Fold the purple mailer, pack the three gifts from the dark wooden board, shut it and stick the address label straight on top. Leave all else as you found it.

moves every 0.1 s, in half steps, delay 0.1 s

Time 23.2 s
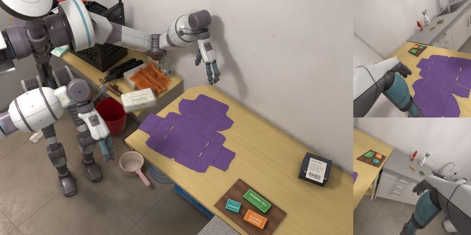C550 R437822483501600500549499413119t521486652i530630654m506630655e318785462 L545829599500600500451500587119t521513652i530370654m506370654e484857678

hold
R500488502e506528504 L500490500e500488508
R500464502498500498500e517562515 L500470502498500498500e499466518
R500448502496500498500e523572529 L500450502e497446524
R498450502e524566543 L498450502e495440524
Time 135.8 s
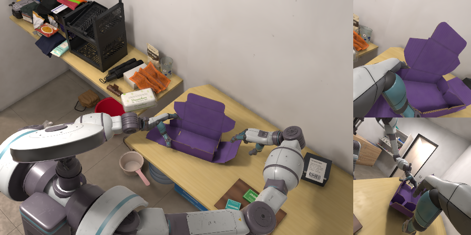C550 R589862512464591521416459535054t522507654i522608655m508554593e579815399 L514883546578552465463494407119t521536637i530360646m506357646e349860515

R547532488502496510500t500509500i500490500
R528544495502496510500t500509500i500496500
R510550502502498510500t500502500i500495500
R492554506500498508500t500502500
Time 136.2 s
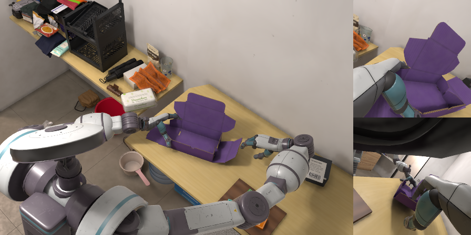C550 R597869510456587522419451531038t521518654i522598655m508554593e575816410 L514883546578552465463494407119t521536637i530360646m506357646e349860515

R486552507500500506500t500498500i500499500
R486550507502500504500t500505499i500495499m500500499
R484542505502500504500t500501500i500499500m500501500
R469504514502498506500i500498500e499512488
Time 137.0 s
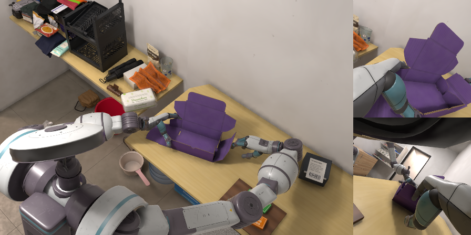C550 R585874515447581525424442529034t521520653i522595654m508555593e571823414 L514883546578552465463494407119t521536637i530360646m506357646e349859515

R447496525505500514500
R447498525507500512500
R445500523504500510500i499501500
R447502521504500510500e492520494
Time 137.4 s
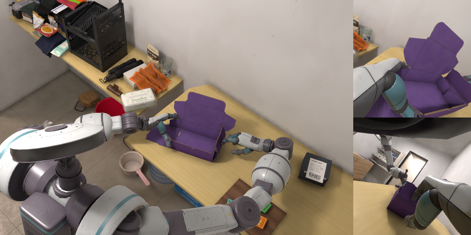C550 R574873520441576527429435527034t521521653i522595654m508555593e570828411 L514884546578551465463494407119t521536637i530360646m506357646e349860515

R451506520504500510500e492518498
R457510518502500504500
R461512518500500498500
R457514518498500492500
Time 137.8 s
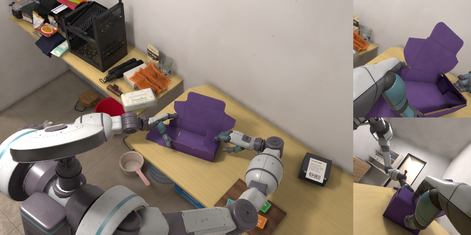C550 R564874524437573528432431526034t521521653i521595654m508555593e568832411 L514883546578551465463494407119t521536637i530360646m506357646e349860515

R455520516496500490500i500501501
R470514509498500492500
R488506505 Lt501499501
Ri500499500
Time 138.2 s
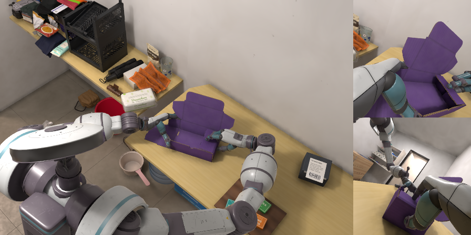C550 R558877526442577527428436527037t521519653i521597655m508555593e568834409 L513883546578551465463494408119t520537636i530360646m506357646e349859515

Ri500498500
Rt501503500 Lt502499501
hold
Ri500497499 L504500496
Rt501504500 L502500494
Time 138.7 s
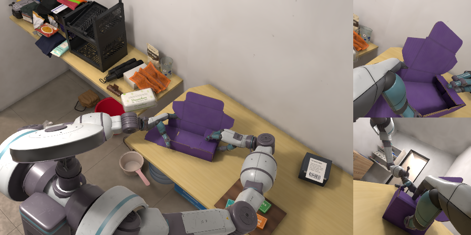C550 R558877526442577527428436527036t521519653i521597655m508555593e568834409 L513883546578551465462494408119t520536637i530360646m506357646e349859515

L502500492
R498504500t501506500i501493500m500499499 L502502494
Rm500499497
Rm500500496 L504500496
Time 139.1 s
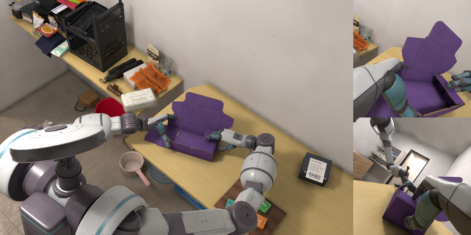C550 R557877526442577527428436527035t521520653i521595655m509554593e568834409 L513883545578551465463494407119t521536637i530360646m506357646e349860515

Rm500500496
Rm500500497
R498504502498500500500t501506499m500500498
R492506506496494490500 L504500496
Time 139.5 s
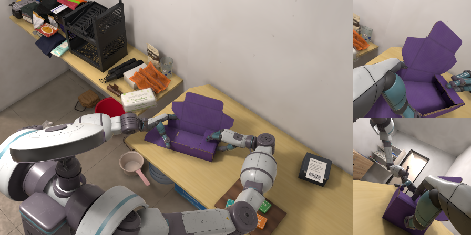C550 R558877526442577527428436527034t521520653i522593655m509554588e568834409 L513883545578551465463494407119t521536637i530360646m506357646e348860514

R486508511491490480500m500500501 L502500494
R486510511489492473500t501505500e513468511
R486512507489498471500i500499500e516468497
R492514502491500470500e516472491
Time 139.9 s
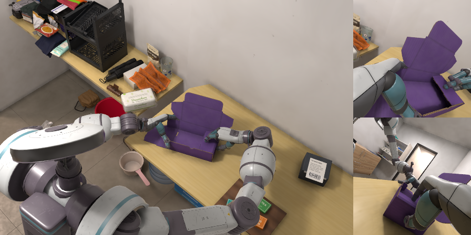C550 R557878527453586519418450527031t522521653i522591655m509554588e569830411 L513883545579551465463494407119t521536637i529360646m506357646e348860514

R496512502491500472500
R496514502491500472500
R498512502491500472500t500507499i501495499
R502508500491502472500
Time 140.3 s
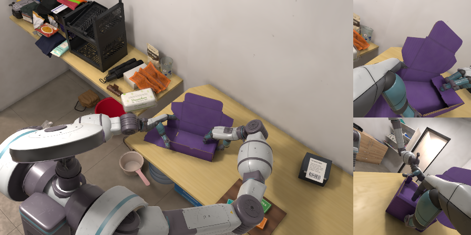C550 R556881528472595513410469530030t522523653i522591655m509554589e572824410 L513883545579551465463494407119t521536637i529360646m506357646e348860514

R502508498491502474500
R502508498491500474500
R502506500491500476500t499504500i500497500 Lt500499501
R504504500493500480500i500497500
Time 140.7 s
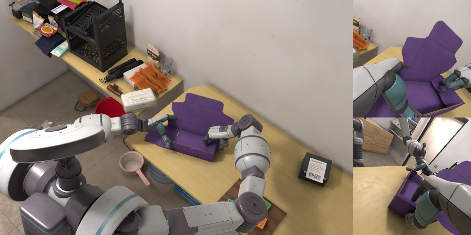C550 R557882527491599507406489532023t522527652i523588654m509554589e574819410 L513883544578551465463494407119t521536637i530360646m506357646e349860514

R506504500495500486500i500497500
R506504498t500503500i500496500e504488500
R506500498500500502500
R508498498502500508500t500503500i500496500
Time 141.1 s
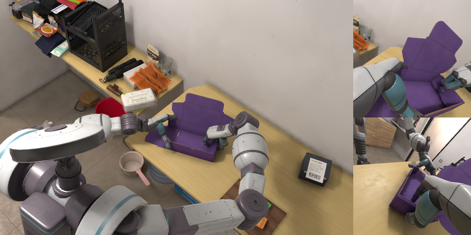C550 R558883527499600504405497533020t521530652i523586654m509554589e575816411 L513883544578551465463494407119t521536638i530361647m506357646e349860514

R510500496505500512500t501504500i501495500
R510498496505500514500t501506499i501494499
R508498498507500516500t501507499i501492499
R506498500507500516500t500508499i501491498
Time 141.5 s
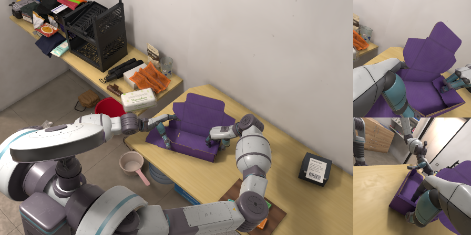C550 R560882526490599507406488532017t522532653i523583654m509554589e575818410 L513883544578552465463494407119t521536638i530361647m506357646e349860514

R504500498505500516500t500508499m500500499 L500502500
R504498498505500514500t500510498i501492498
R504500498505500514500t501512498i501492499 Lt500499501m500501501
Rt501513497i501492498
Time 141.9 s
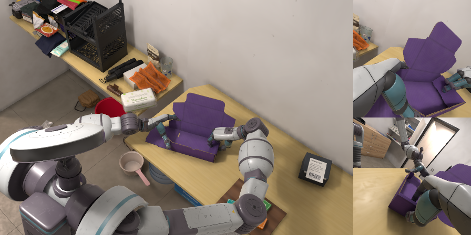C550 R560882526479597511408477531013t522533653i524579653m509554588e574821409 L513883544578552465463494407119t521536638i530361647m506357646e349860514

Rt501513497i501491498 Li500501501
Rt501514497i501490498m500500499 Li500502501
R498500502t501514497i501490498 Lt500499501
Rt501516496i501490497 Lm500501500
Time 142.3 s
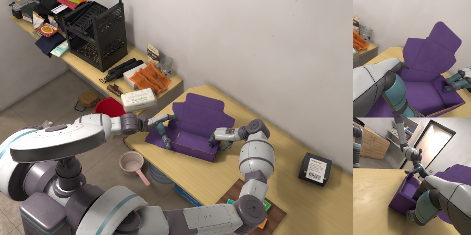C550 R561882526477597512409474531007t522537652i524575654m509554587e574822409 L513883544578552465463494407119t521535638i530361647m506358647e349860514

R500500500500500502500t501517495i502488496
R500498500502500506500t501517495i502487496
R502498500505498512500t501518495i502487496
R504498498505498516500t501519495i502486496m500500499
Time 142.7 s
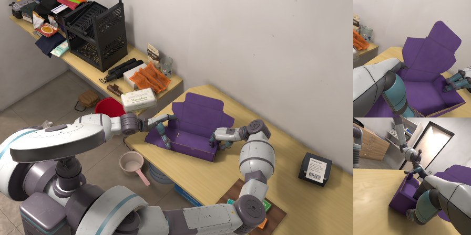C550 R561881526474596513409472531004t522539652i524573653m509554586e573822409 L513883545578551465463494407119t521535639i530362647m506359647e348860514

R504498498505500518500t502519494i503485495
R504498498507500518500t502519494i503483494
R502498500507500516500t502519494i503482493e494508506
R498500500500500502500t502519494i503480493m500500499
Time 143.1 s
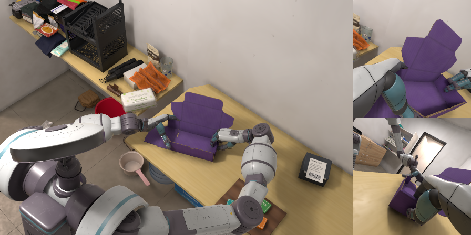C550 R561881526463592517413460529002t522542652i524574654m509555585e572826410 L513883545578551465463494407119t521535639i530362647m506359647e348860514

R494500502493500484500
R492504502491500476500t503521493i504479492
R492504502493500478500
R494504500495500488500t502523492i503479491m500500499
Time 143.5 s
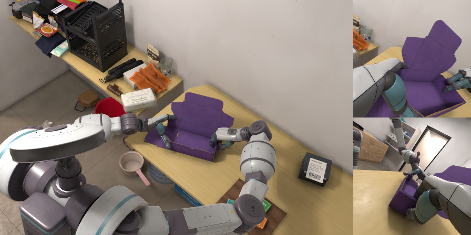C550 R561881526473595513410470531002t523541652i525572654m509555585e573823410 L513883545578551465463494407119t521535639i530362647m506359647e348860514

Rt502527490i503477490
hold
R500500500t503529489i504476490
hold
